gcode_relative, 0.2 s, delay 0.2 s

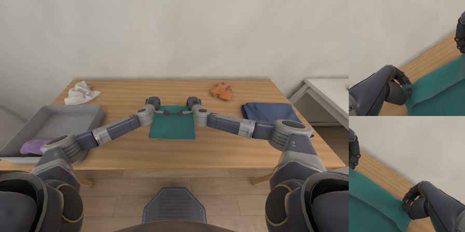R 630 -94 864, 44 10 -89, 90 0 44, 0, tips 16 44 122, 21 60 126, 4 58 125, -13 53 122, -28 55 109. L 633 105 864, 44 -10 -89, -90 1 -44, 3, tips 17 -41 122, 22 -58 125, 4 -59 125, -13 -54 122, -27 -55 109. Base. Head 0 52. Camera 110 0 1427, 62 0 -79, 0 -100 0

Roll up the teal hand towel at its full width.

T1 G91 G1 X-13.9 Y0.2 Z-3.8 A0.0 B-2.3 C-0.4 S0.0
T2 G91 G1 X-13.7 Y-0.3 Z-3.0 A-0.1 B-2.1 C-0.1 S0.0
